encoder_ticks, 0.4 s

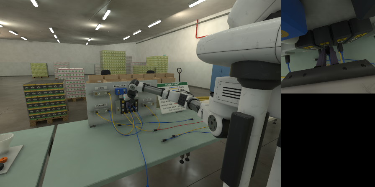R joints 27 87 -76 79 60 -83 50, 944 117 146, 53 0 -85, -1 -100 0, 13. Torso joints 605. Base. Camera -27 490 475, 87 -44 -21, -44 -90 1
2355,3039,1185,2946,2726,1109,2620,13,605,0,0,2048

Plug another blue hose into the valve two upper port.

2352,3041,1185,2944,2730,1101,2619,25,605,0,0,2048
